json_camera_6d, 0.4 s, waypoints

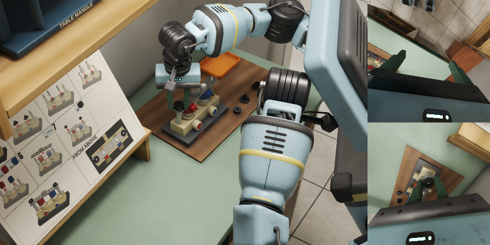R -14 -49 1420, 1 71 71, -100 3 -2, 30. L 175 92 1045, 1 70 71, -26 69 -68, 110. Base. Camera 1110, -1 -70 -71
{"right": {"position": [-0.014, -0.049, 1.420], "rotation": [0.032, 0.707, -0.706, -0.999, 0.026, -0.019], "gripper": 0.030}, "left": {"position": [0.175, 0.092, 1.045], "rotation": [0.965, 0.181, -0.188, -0.261, 0.687, -0.678], "gripper": 0.110}, "base": [0.000, 0.000, 0.000]}

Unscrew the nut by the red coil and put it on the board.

{"right": {"position": [-0.014, -0.049, 1.420], "rotation": [-0.703, 0.508, -0.498, -0.711, -0.496, 0.498], "gripper": 0.030}, "left": {"position": [0.175, 0.092, 1.045], "rotation": [0.965, 0.181, -0.188, -0.261, 0.688, -0.677], "gripper": 0.110}, "base": [0.000, 0.000, 0.001]}
